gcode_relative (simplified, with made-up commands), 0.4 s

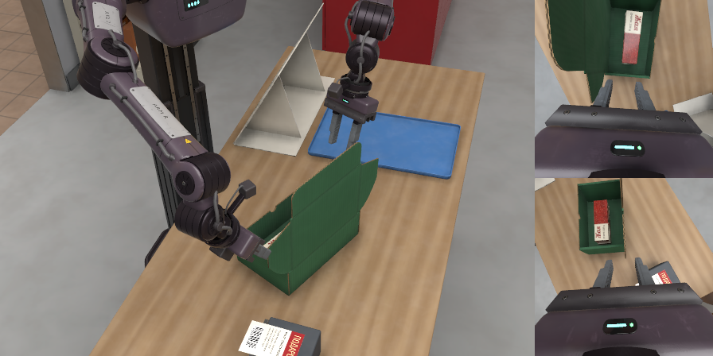R 613 -266 235, -7 57 -82, 99 12 0, 40. L 507 76 249, 4 -31 -95, -99 -12 -1, 40. Base. Camera 1316 -760 1168, -60 45 -66, 64 77 -5

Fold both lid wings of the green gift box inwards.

T1 G91 G1 X0.9 Y0.5 Z-0.4
T2 G91 G1 X53.6 Y50.5 Z-3.5 A-1.7 B-0.2 C0.0 S40.3
